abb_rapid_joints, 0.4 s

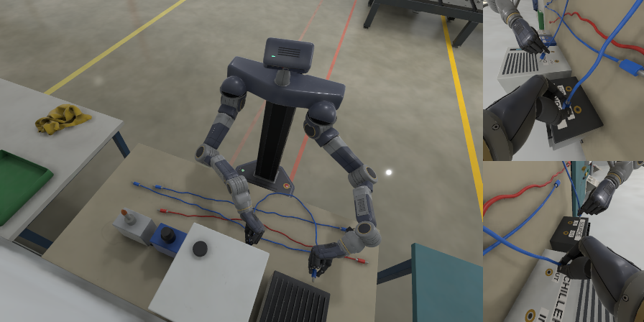R joints 1 65 -51 68 44 -55 -56, 657 103 104, 74 -1 -67, 1 100 0, 0, tips 14 42 125, 18 51 126, 6 45 62, -10 43 56, -22 42 51. L joints 58 75 -64 58 109 -66 -117, 657 364 104, 74 0 -67, -1 100 0, 4, tips 16 -34 124, 16 -60 126, 6 -45 62, -10 -43 56, -22 -42 51. Torso joints 465. Base. Camera 945 148 1058, -55 -19 -81, -37 93 4
T_ROB_R: MoveAbsJ [0.9,65.5,-50.8,68.2,44.4,-54.9,-55.7], vmax, fine, tool0;
T_ROB_R: g_MoveTo 0.0;
T_ROB_R: Set_thumb [14.0,42.3,125.1];
T_ROB_R: Set_index [17.8,50.9,125.6];
T_ROB_R: Set_middle [6.2,44.8,62.5];
T_ROB_R: Set_ring [-10.1,43.0,55.8];
T_ROB_R: Set_little [-21.9,42.0,50.7];
T_ROB_L: MoveAbsJ [57.6,74.9,-63.8,58.2,108.7,-66.5,-117.5], vmax, fine, tool0;
T_ROB_L: g_MoveTo 3.7;
T_ROB_L: Set_thumb [16.0,-33.7,124.3];
T_ROB_L: Set_index [16.4,-59.6,126.4];
T_ROB_L: Set_middle [6.5,-45.2,62.0];
T_ROB_L: Set_ring [-10.0,-43.0,55.8];
T_ROB_L: Set_little [-21.8,-41.7,50.6];
Set_torso [465.4];
Set_base [0.0,0.0,0.0];

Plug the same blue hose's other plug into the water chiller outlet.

T_ROB_R: Set_thumb [16.7,65.4,116.0];
T_ROB_R: Set_index [20.8,28.9,115.6];
T_ROB_R: Set_middle [6.2,44.8,62.9];
T_ROB_R: Set_ring [-10.1,42.7,55.7];
T_ROB_R: Set_little [-21.5,42.0,50.6];
T_ROB_L: g_MoveTo 0.0;
T_ROB_L: Set_thumb [16.5,-48.6,119.1];
T_ROB_L: Set_index [18.5,-43.9,121.1];
T_ROB_L: Set_ring [-10.4,-42.6,55.8];
T_ROB_L: Set_little [-21.3,-41.3,50.9];
Set_base [0.1,0.0,0.0];
